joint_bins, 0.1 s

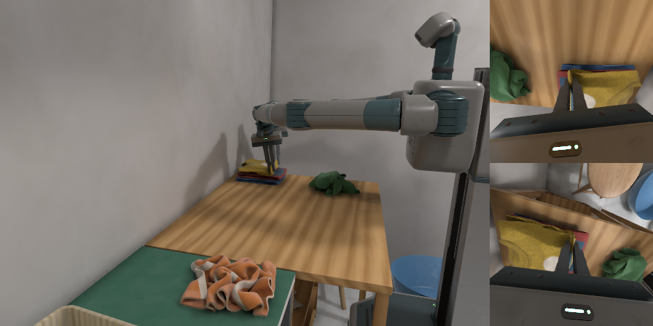R joints 78 40 -77 77 -86 93 -61, 671 -276 833, -15 19 -97, -98 -13 13, 9. L joints 87 -4 -94 54 -77 79 -26, 665 -151 834, -14 -21 -97, 98 11 -16, 8. Torso joints 625. Base. Camera 318 1413 1254, 28 -93 -24, -96 -29 1

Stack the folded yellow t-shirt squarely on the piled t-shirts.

128 127 128 125 129 131 127 9 127 126 129 123 130 131 126 9 128 128 128 128
